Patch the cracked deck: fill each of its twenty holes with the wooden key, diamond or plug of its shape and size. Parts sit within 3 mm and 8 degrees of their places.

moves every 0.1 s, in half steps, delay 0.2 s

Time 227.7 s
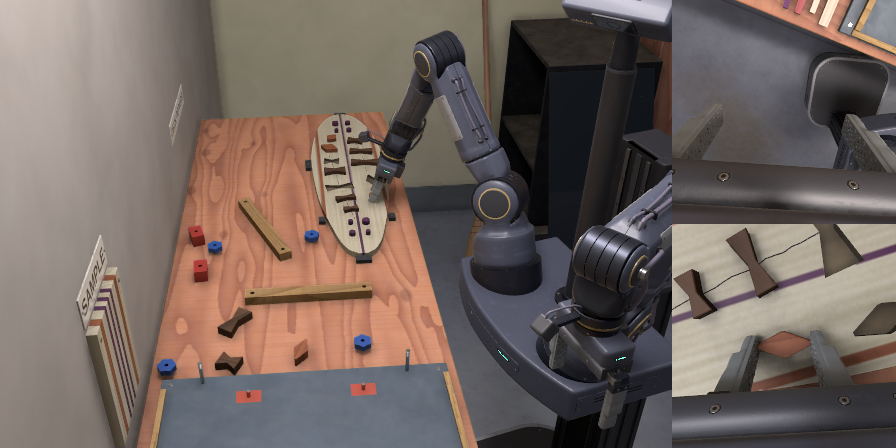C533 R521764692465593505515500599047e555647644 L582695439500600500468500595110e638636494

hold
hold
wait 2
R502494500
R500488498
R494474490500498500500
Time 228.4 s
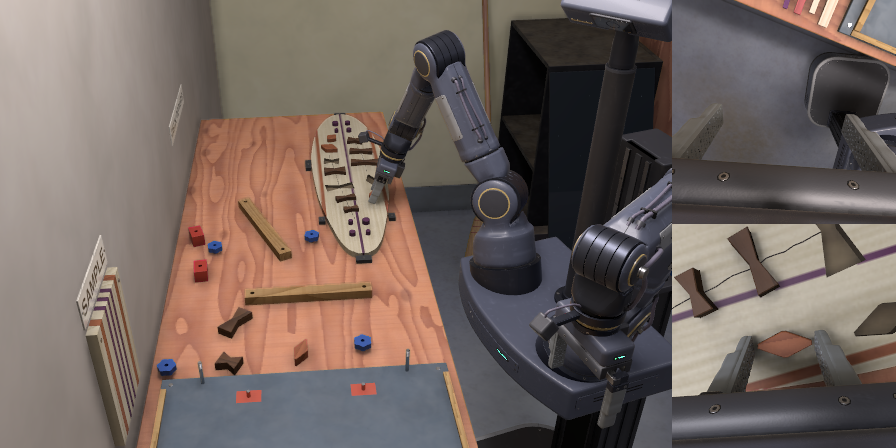C533 R521764692465594505514500599055e555647644 L582695439500600500468500595110e638636493

R486464476500494498486
R471462450500488496500
R457470427500482494500
R445478413500476494500
R437486403500474492500
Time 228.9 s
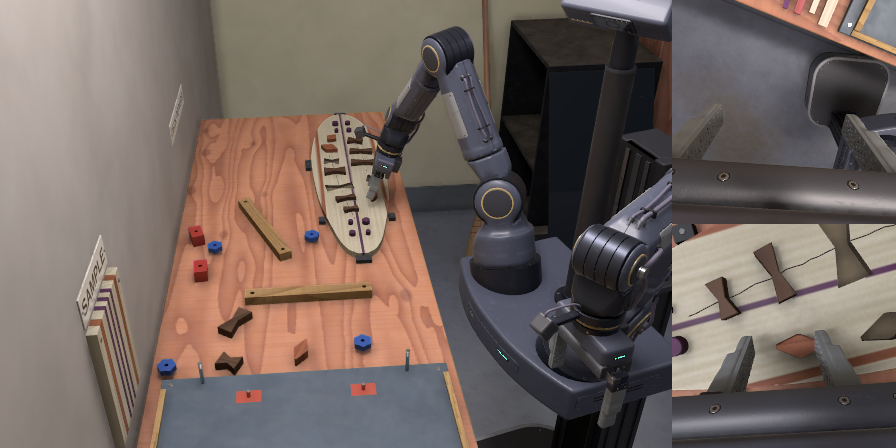C533 R517757685467594503509500600055e561642638 L582695439500600500468500595110e638636493

R437494401500474492500
R438498397500472492500
R438498397500472492500e467500463
R438498397500472492500e459504457
R438500399500472492500
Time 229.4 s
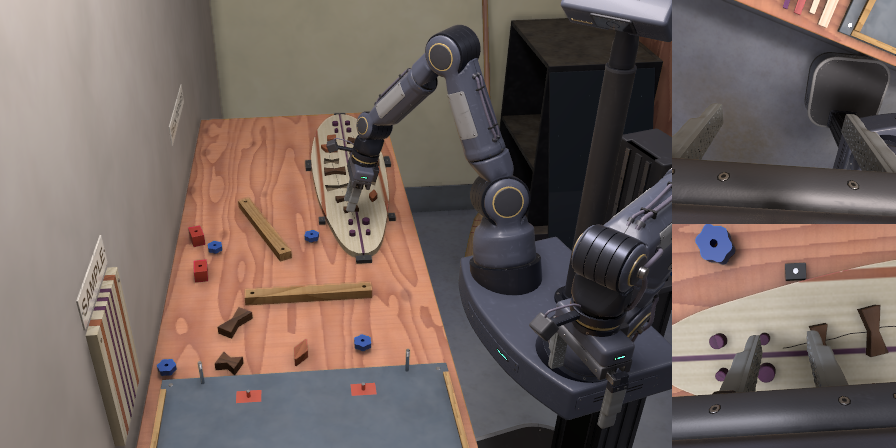C533 R501755660474596497485499599041e558640630 L582695439500600500468500595110e638636493

R437500401500474494500
R438500399502474494500
R440498399502474494500
R439498403502472494500
R439498403502472494500
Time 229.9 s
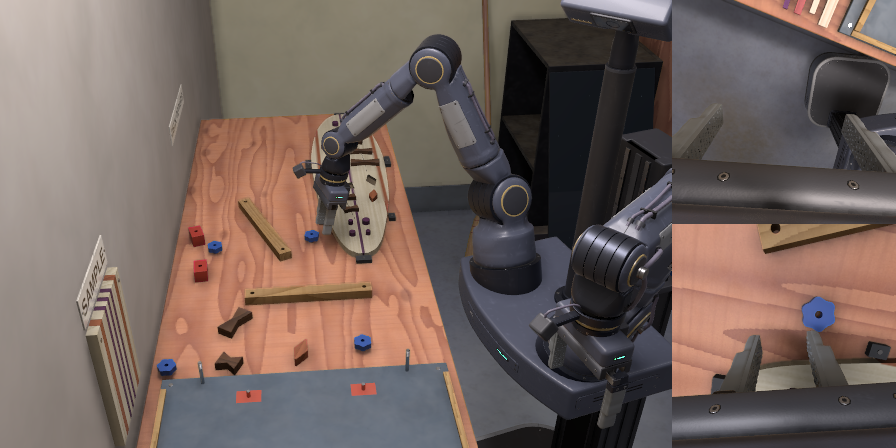C533 R485755633482598493462500592041e547643617 L582695439500600500468500595110e638636494

R437500401504472492500
R438500399504474494500e453534433
R437500401504474494500
R437498401504472494500
R439498405504474494500
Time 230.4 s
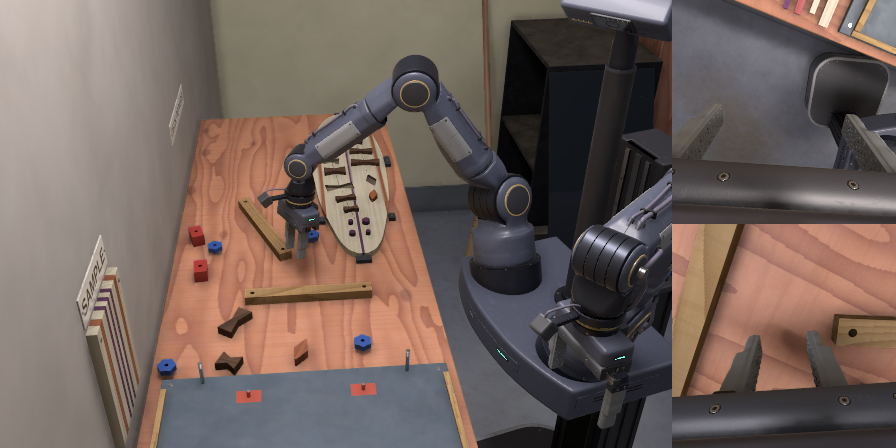C533 R468755608490599493441500581041e535651602 L582695439500600500468500595110e638636494

R439500405506474496500
R437502403506472496500
R439502405504474496500
R441504411504476496500
R445508419504478498500
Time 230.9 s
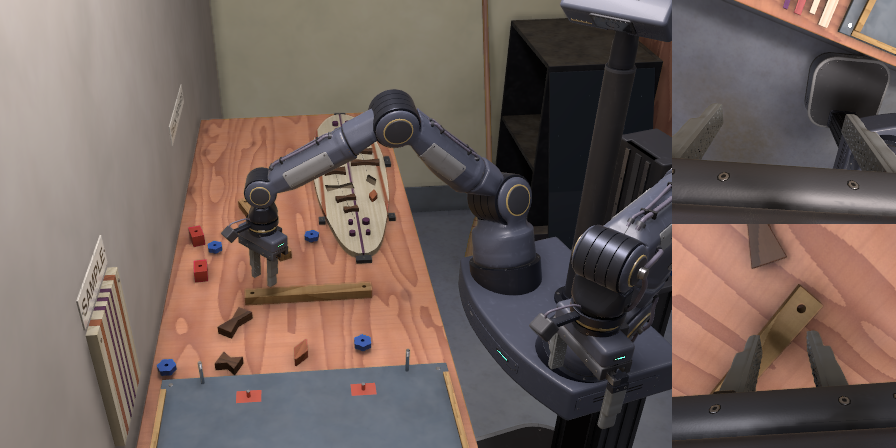C533 R452755582497600497423500564041e524665589 L582695439500600500468500595110e639636494

R457512435504482498500
R471514456502486500500
R484512478
R494508492
R500502500500500500500
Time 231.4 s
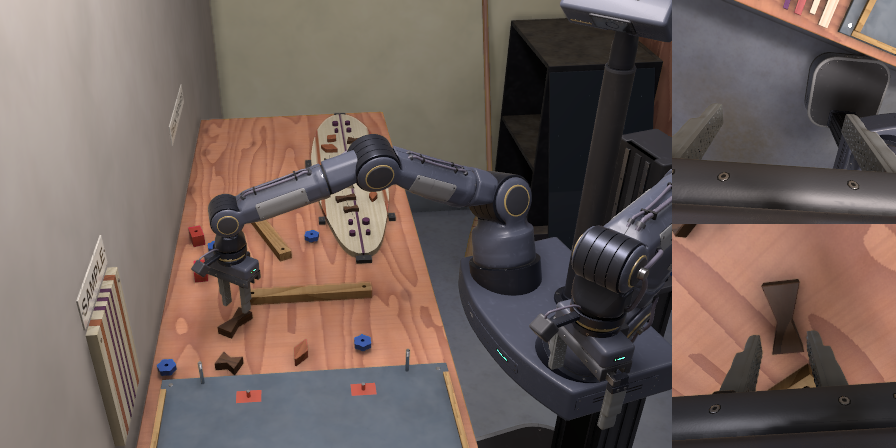C533 R441758565500600500413500550041e516681582 L582695439500600500468500595110e639636494

hold
hold
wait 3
R502498504
hold
hold
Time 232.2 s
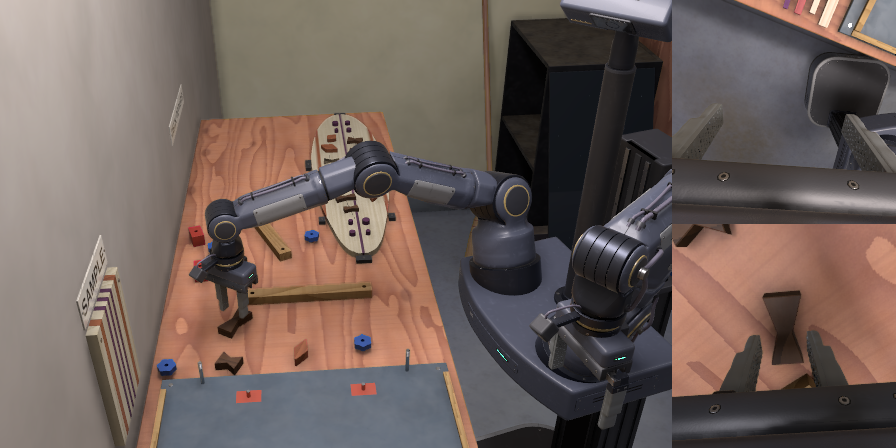C533 R441759565500600500413500550041e515682582 L582695439500600500468500595110e639636494

hold
R502506502
R502514502
R500528502
R500534502
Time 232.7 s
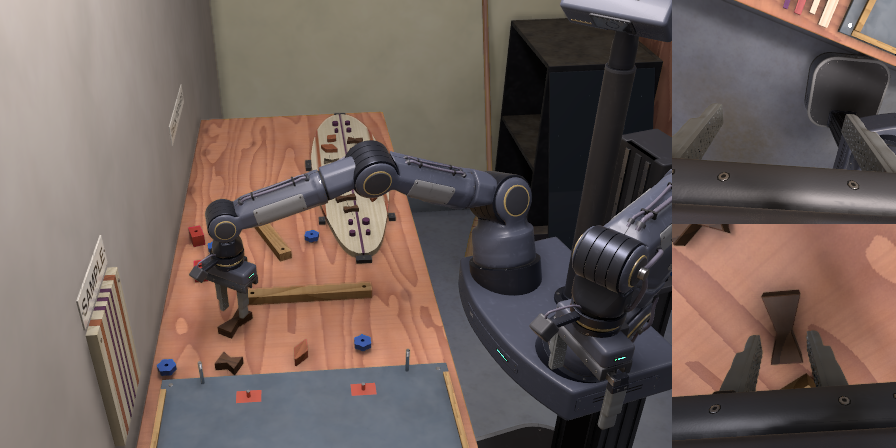C533 R441761565500600500413500550041e515683582 L582695439500600500468500595110e639636494

R502530502
R502518500
hold
hold
hold
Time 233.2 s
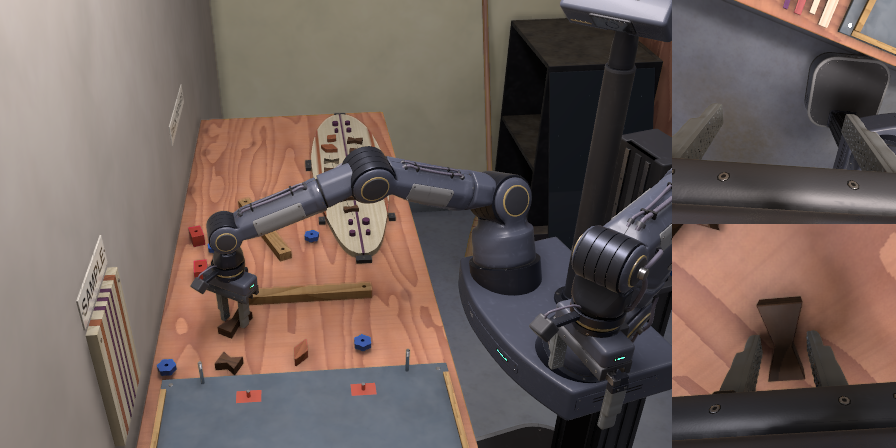C533 R441767565500600500413500550041e514685582 L582695439500600500468500595110e639636494

R502498502500502500468
hold
R502498502500500500500
hold
hold
hold
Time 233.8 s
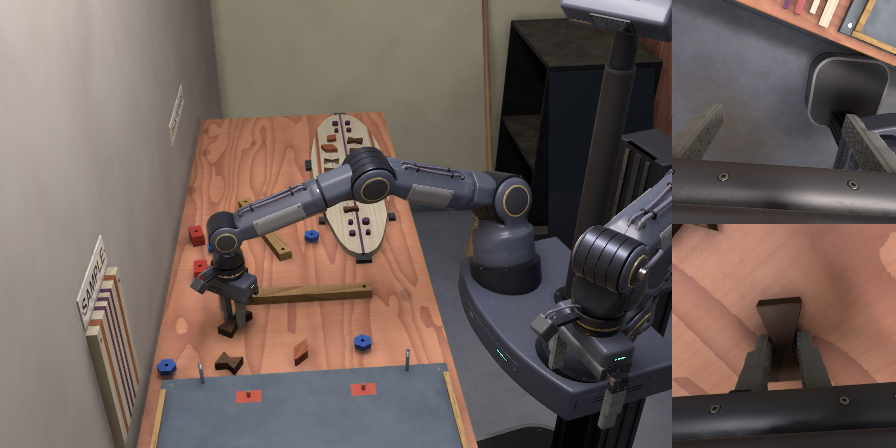C533 R441767565500600500414500550020e514685582 L582695439500600500468500595110e639636494

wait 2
R502494502
R502486502
R506468510500502500500
R512452524500504500500
R521446548500508500500e524444514
R531448572500512500500
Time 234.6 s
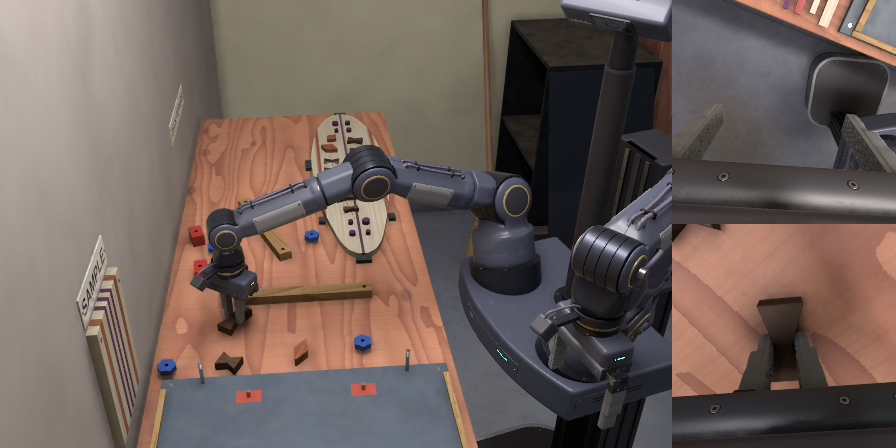C533 R441762566500600500414500551019e515681583 L582695439500600500468500595110e639636494

R539460591500516500500
R542474603500516500500
R544488607500518500500
R546494609500518500500
R544496607500518500500
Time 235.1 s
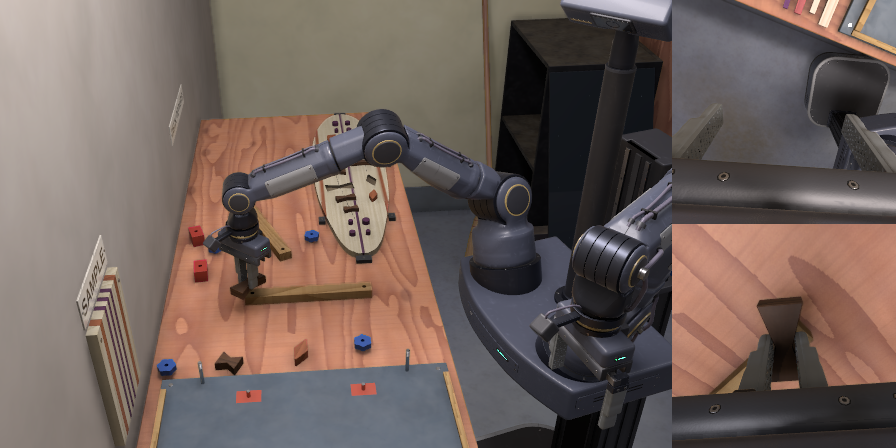C533 R450753587500600500421500561019e523664593 L582695439500600500468500595110e639636494

R544496609500518500500
R544498607500518498500
R546500609502518498500e519478540
R546500609502518500500e517482538
R546498609500518500500e517484542
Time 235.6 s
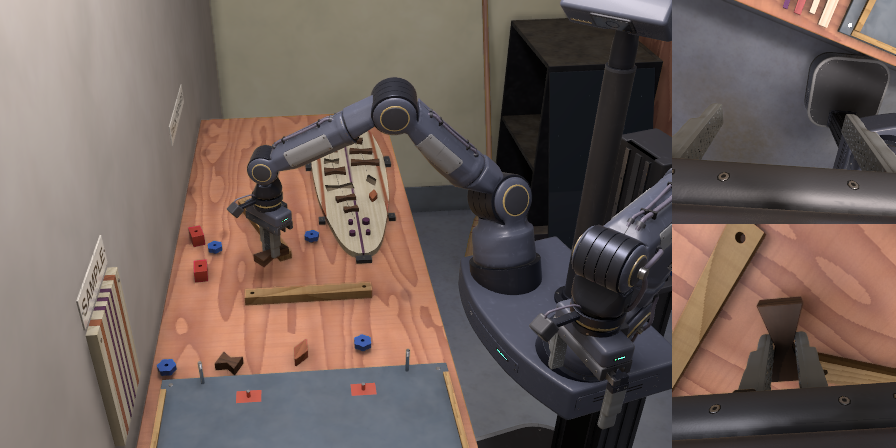C533 R461752614500600500432500573019e529655605 L582695439500600500468500595110e638636494

R546498609500520500500e515488546
R546498609500520500500e513490546
R546498607500518500500e511494544
R546498609500518500500
R546500609500518500500
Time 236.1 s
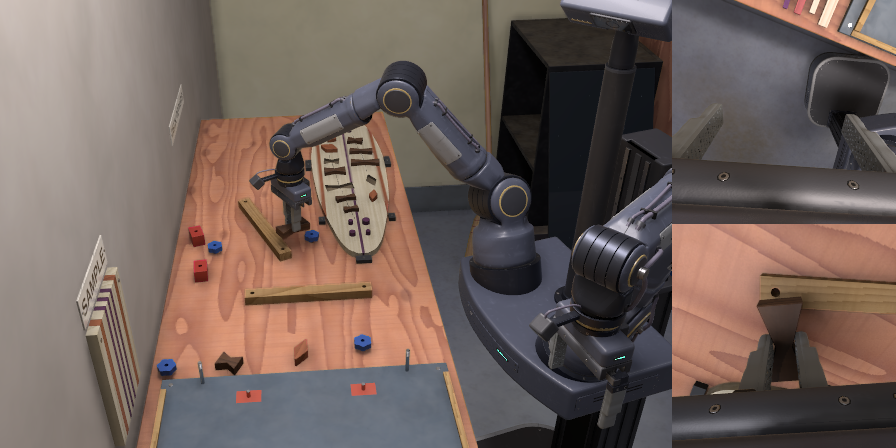C533 R472752642500600500445500584019e533652616 L582695439500600500468500595110e638636494

R544500607500518500500
R544498607502518500500
R546498609502520500500
R546498609500518500500
R546500607500518500500
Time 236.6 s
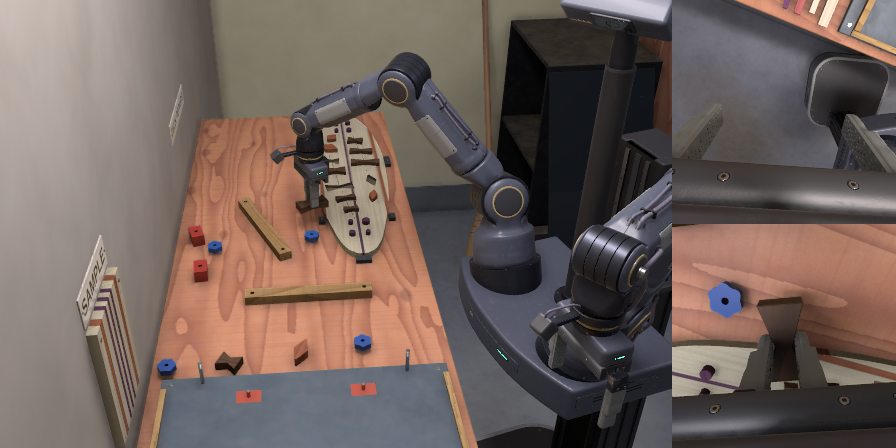C533 R482752667500600500458500591019e535653626 L582695439500600500468500595110e638636494

R544504605500518500500
R544506605502518500500e489532546
R541512597502516500500e489536544
R535518579500514502500e491534542
R525524554500510502500
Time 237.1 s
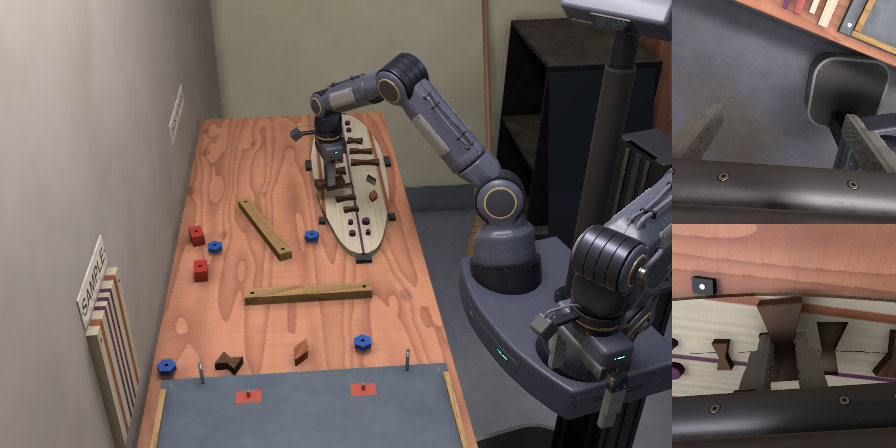C533 R494754697500600500475500597019e533660641 L582695439500600500468500595110e638636493

R516524532500506500500
R508518514
R504510504
hold
hold
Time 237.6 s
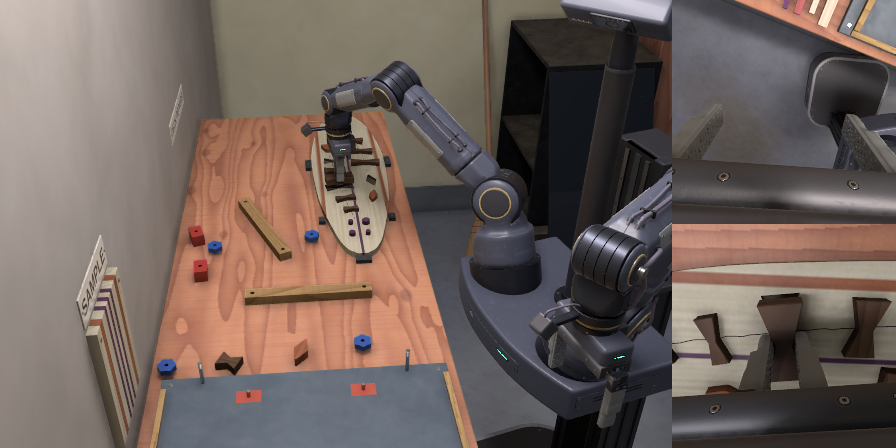C533 R498759708500600500481500598019e532666646 L582695439500600500468500595110e638636493

hold
hold
hold
R502498496
hold
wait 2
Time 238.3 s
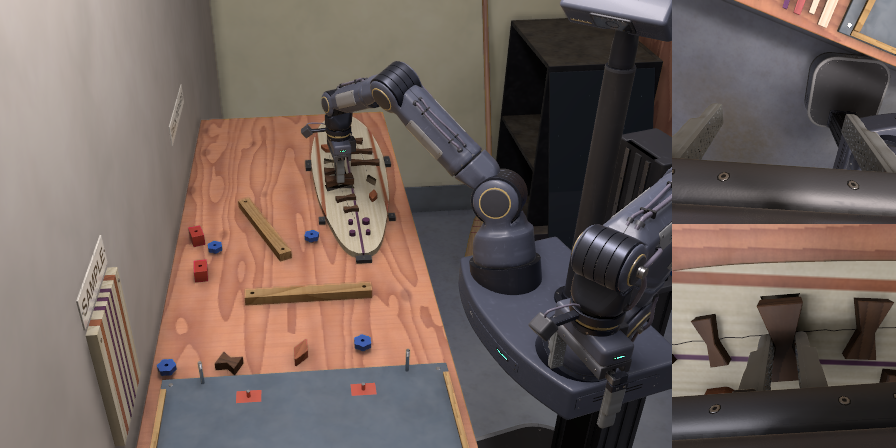C533 R498760707500600500481500598019e532666646 L582695439500600500468500595110e638636493

R502504498
R502512498500502500500
R502514498
R502512500
R502514500
R502516500
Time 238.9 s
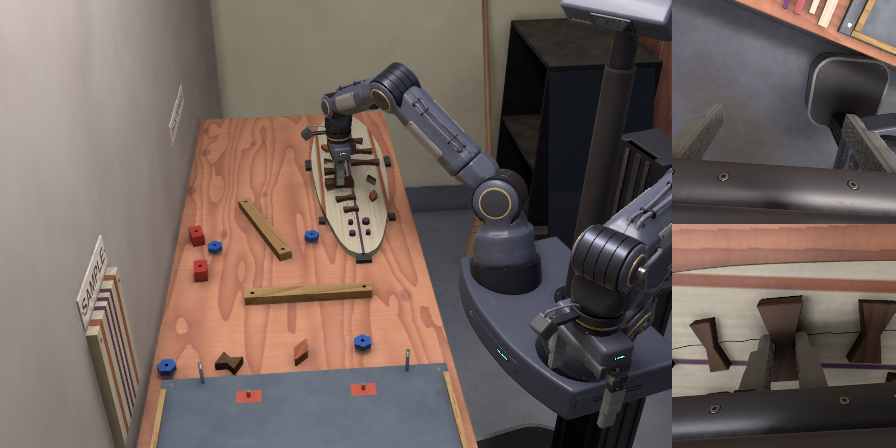C533 R498762707500600500482500598019e531667646 L582695439500600500468500595110e638636493

R502512498
hold
hold
hold
R502508498
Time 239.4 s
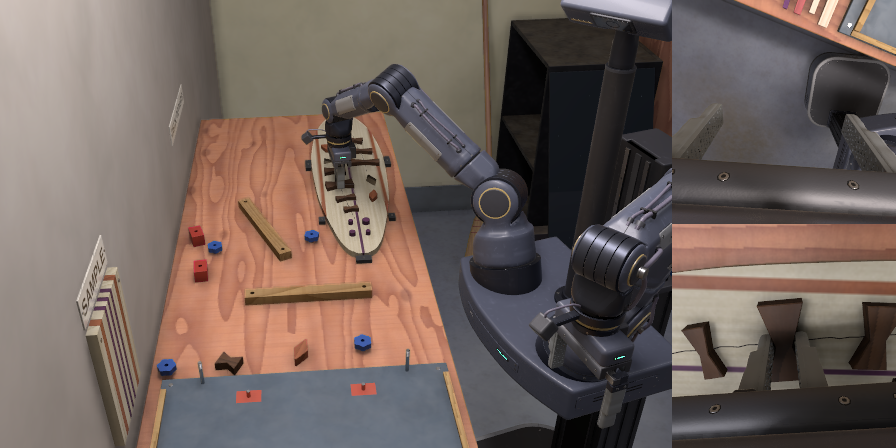C533 R499764707500600500482500598019e530668647 L582695439500600500468500595110e638636493

R502516498
R502518498
R502522498
R502524498
hold
hold
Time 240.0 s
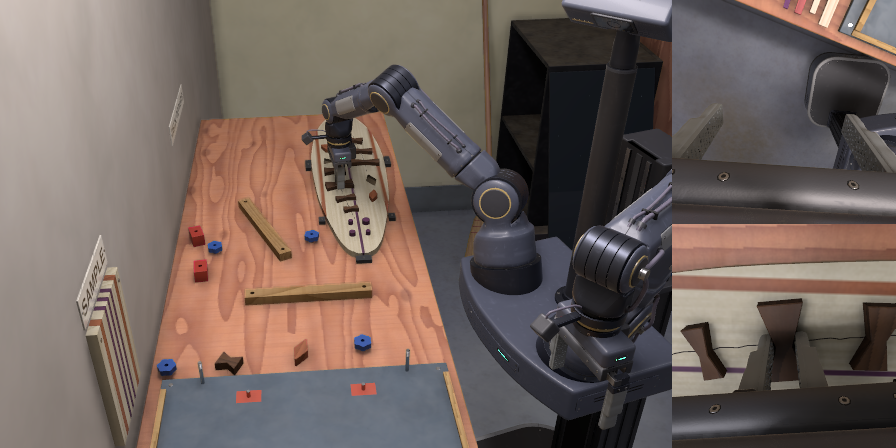C533 R499765707500600500482500598019e530668647 L583695439500600500468500595110e638636493

R502512498
R502502498500500500510
R502498498500500500508
hold
hold
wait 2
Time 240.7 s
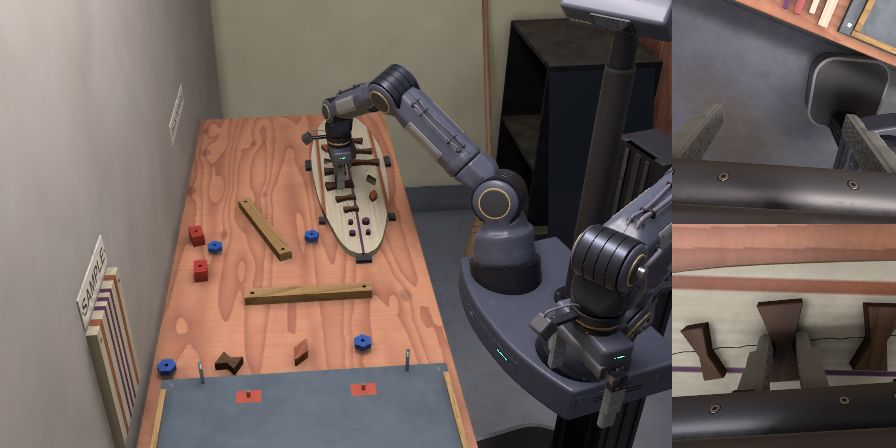C533 R499765707500600500482500598029e531668647 L582695439500600500468500595110e638636493

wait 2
R502494498
R502488498
R500474488500498500500
R498466476500494500517
R495462448500490500500
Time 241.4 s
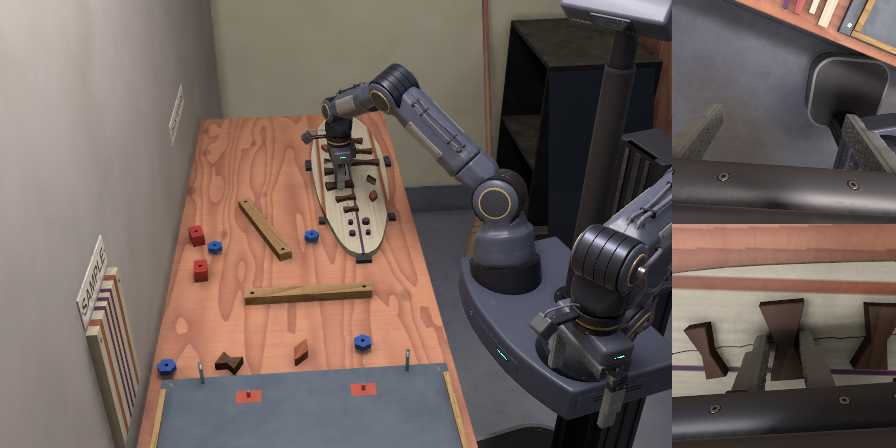C533 R499764707500600500482500598027e531667647 L582695439500600500468500595110e638636493

R493468424500486500500
R489476402500482500500
R488486394500480500500e521454444
R486492386500480500500e521458444
R488494388500480500500e523466450
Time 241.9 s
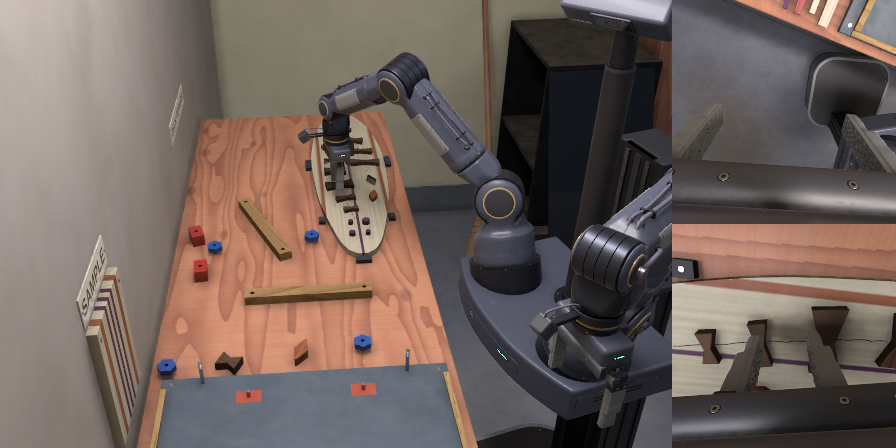C533 R496756689500600500470500595044e537654635 L582695439500600500468500595110e638636493

R488496388498480500500e523470456
R488498388498480500500
R486498384500478500500
R488500388500478500500
R488498386498480500500
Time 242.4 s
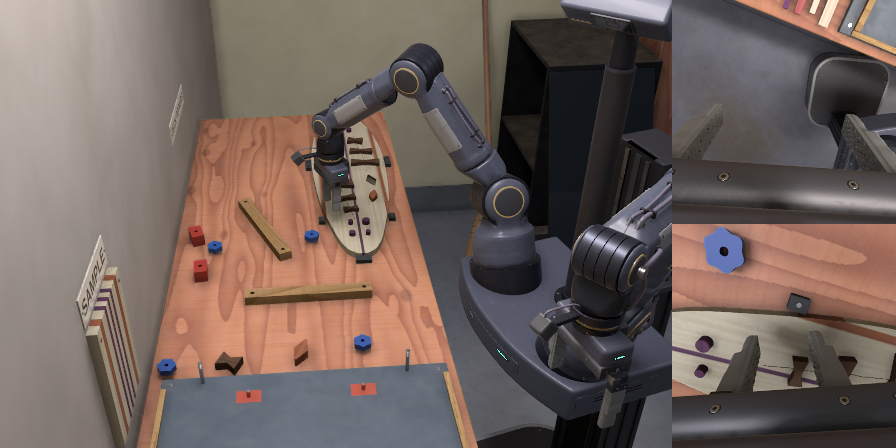C533 R493755660500600500454500589044e542647623 L582695439500600500468500595110e638636493

R488498388498480500500
R488498386500480500500
R488500384500478500500e501496452
R486500386500478500500e499498450
R486500386500478500500e497500450
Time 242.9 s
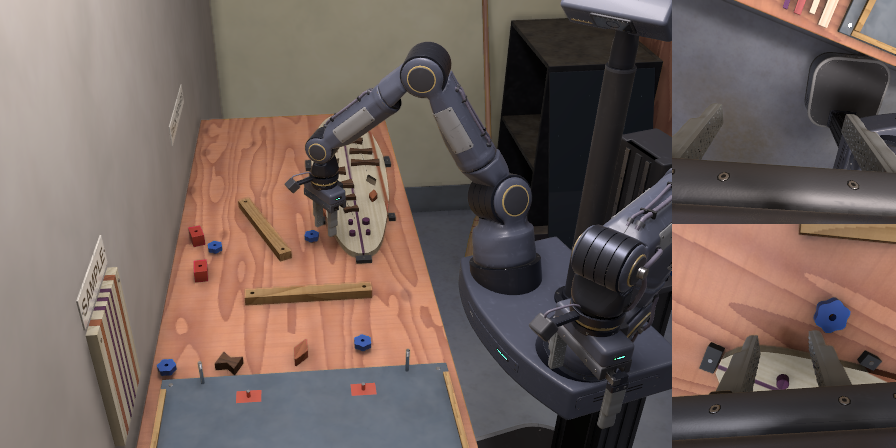C533 R489755631500600500438499578044e545644613 L582695439500600500468500595110e638636493

R486498388498480500500e497502452
R488498388498480500500
R488498388500480500500
R488498388500480500500
R486500388498478500500
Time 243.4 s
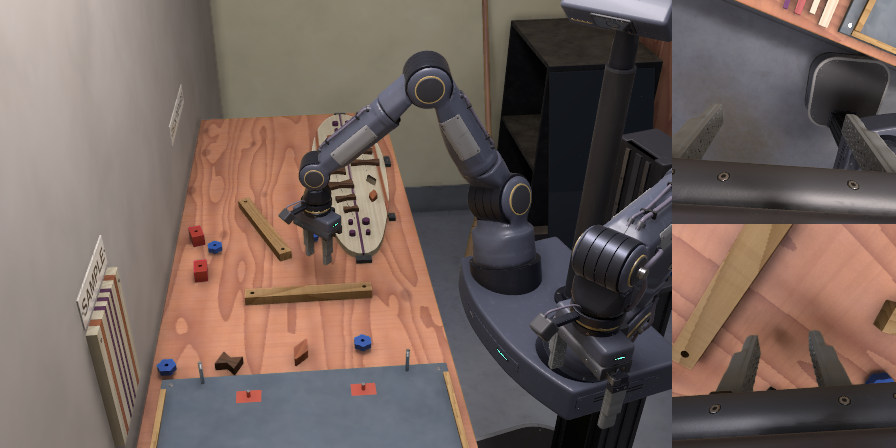C533 R485755601500600500424500565044e544645600 L582695439500600500468500595110e638636494

R486500390498478500500
R488500390500480500500
R488498388500480502500
R486500386498480502500e491528440
R486502390498480500500
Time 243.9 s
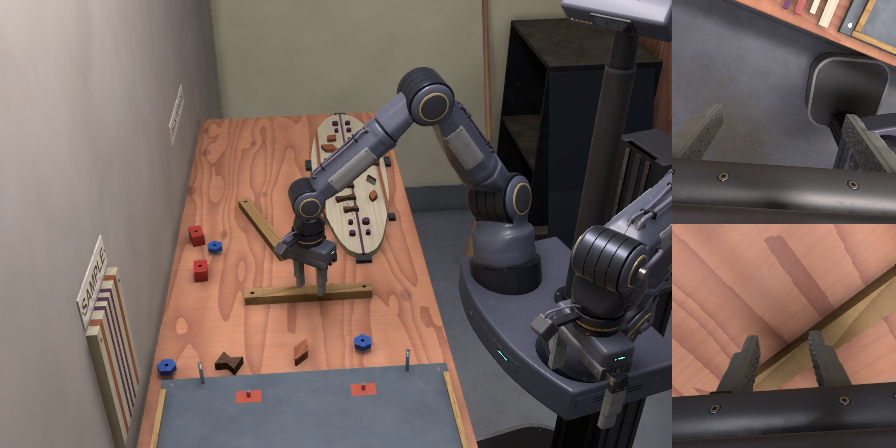C533 R482755572500600501413500550044e541649586 L582695439500600500468500595110e638636494

R488506396500480500500
R489510408500482500500
R491514430498486500500
R495514454498492500500
R498510478498496502500
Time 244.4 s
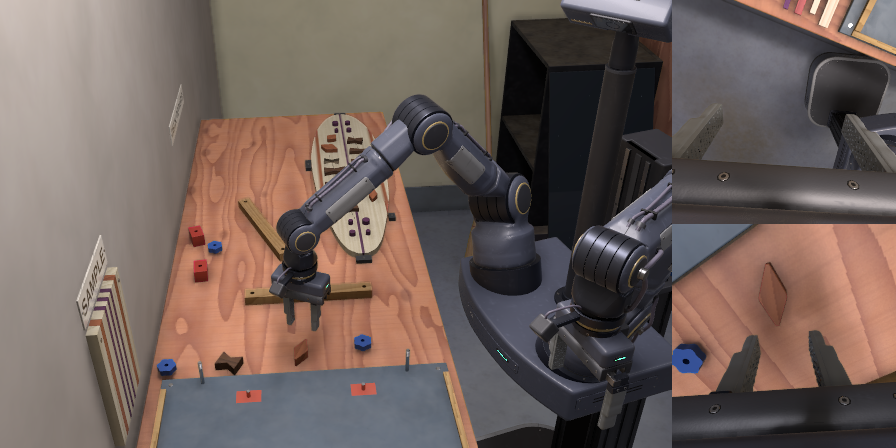C533 R478757545500600501406500534044e538658573 L582695439500600500468500595110e639636494

R500508492
hold
R500500504500500500500
hold
hold
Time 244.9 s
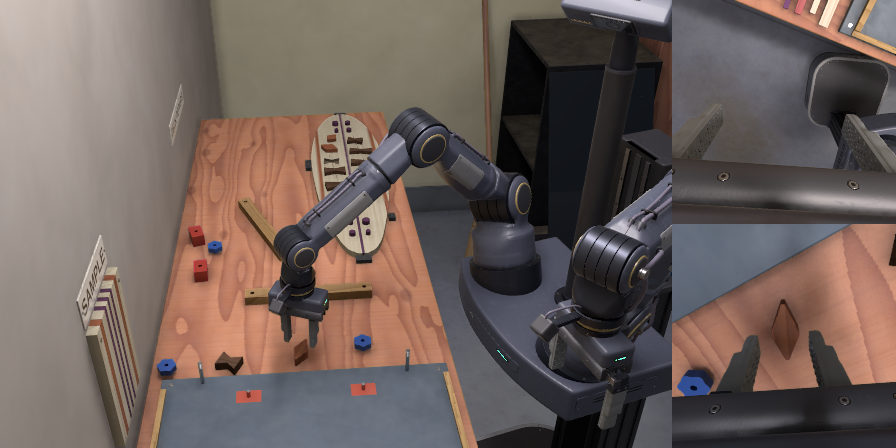C533 R478759540499600500405500532044e537660571 L582695439500600500468500595110e639636494

hold
hold
R502500504
R500500504
R500500504
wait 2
R502504502
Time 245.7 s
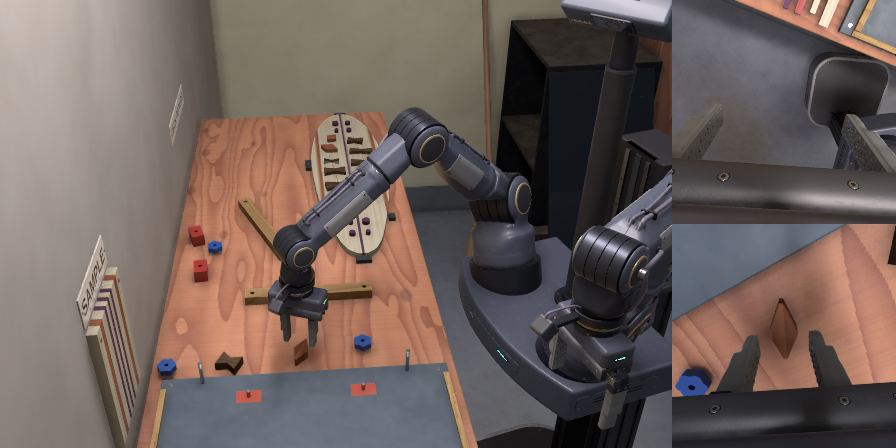C533 R477759540500600500405500532044e537660571 L582695439500600500468500595110e638636494

R502512504
R502526504
R502534502500502498500
R502530502
R500516502
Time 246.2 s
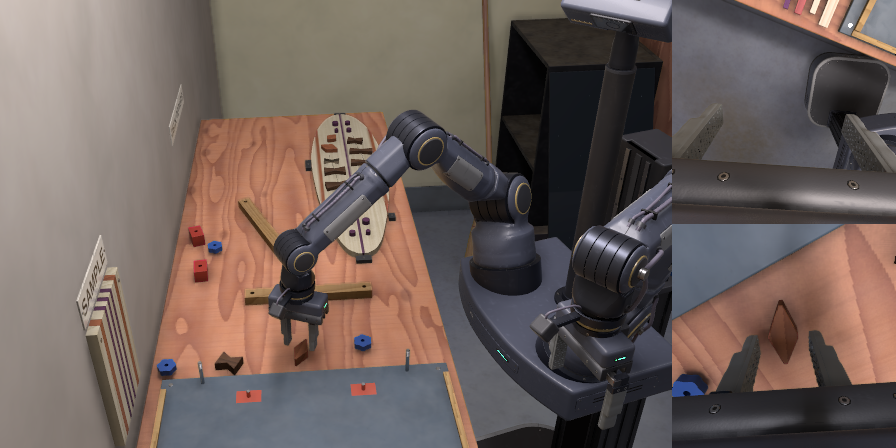C533 R478764541500600500405500532044e536662571 L582695439500600500468500595110e638636494

R502506502
R502500502
hold
R500498502500500500472
hold
hold
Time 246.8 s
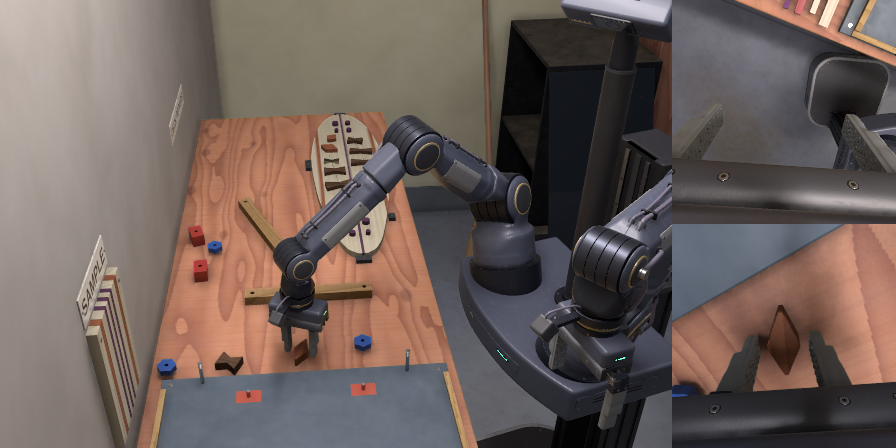C533 R477767541500600500405500532044e535663570 L582695439500600500468500595110e639636494

R502498502
hold
hold
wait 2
R502492502
R502484504
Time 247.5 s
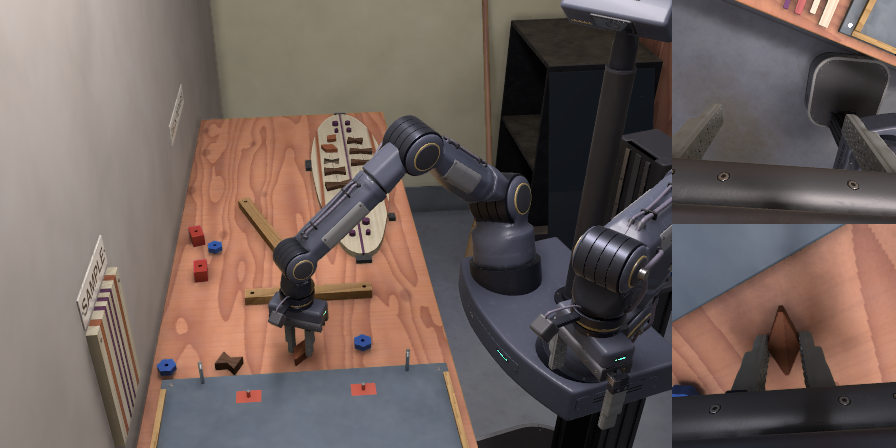C533 R477767541500600500405500532028e535663570 L582695439500600500468500595110e639636494

R504468512500504500500
R506454524500508500500
R511446546500518500500e528460524
R517450568500528500500
R523462584500534500500
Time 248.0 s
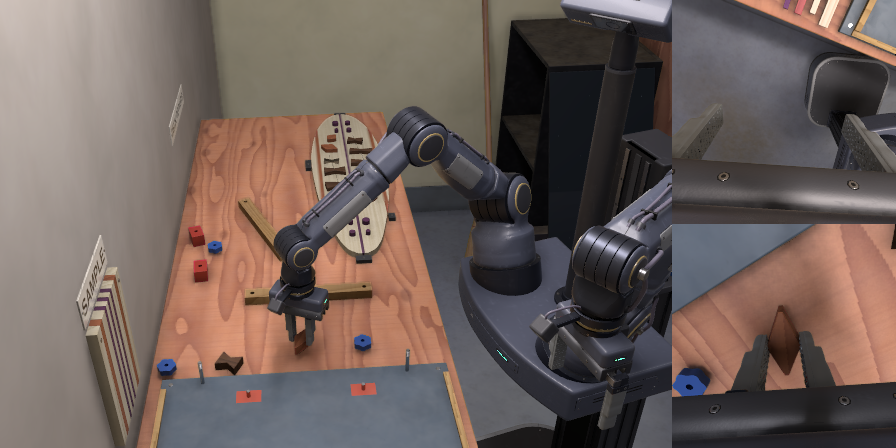C533 R479758545500600500408500538028e538657574 L582695439500600500468500595110e639636494

R525476590500538500500
R525488596500540500500
R525494596500540500500
R525498598500540500500
R525498594500538500500
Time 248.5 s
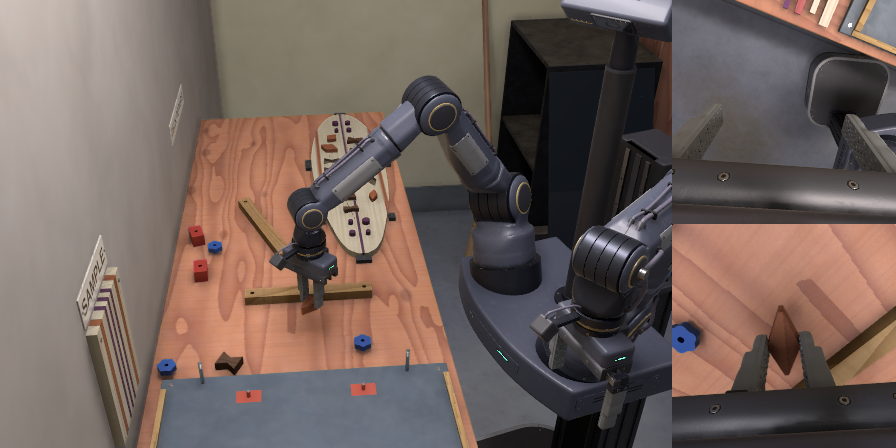C533 R484752568500600500426500567028e545647585 L582695439500600500468500595110e638636494

R527500596500540500500e518482532
R527498596500540500500
R527498596500540500500
R525498596500540500500
R525500594500538498500
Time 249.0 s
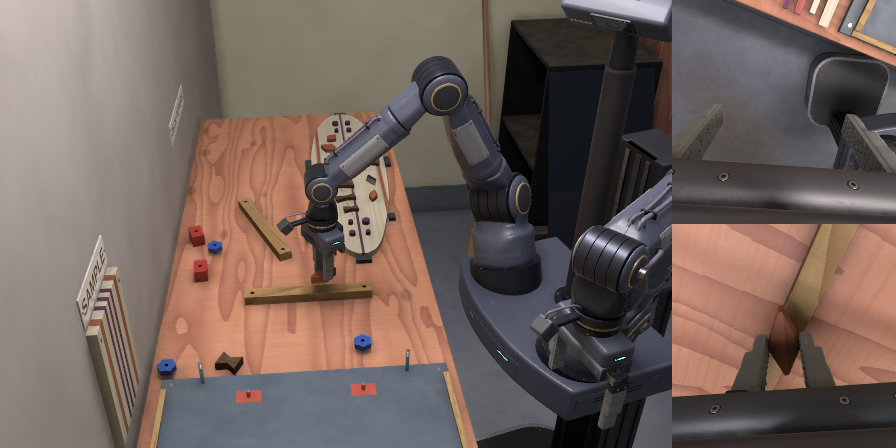C533 R490752592500600499454501589028e550642595 L582695439500600500468500595110e638636494

R525500594502538498500
R525500594502540500500
R525498594500540500500
R525498594500538500500e504496528
R527500596500540500500e502498526
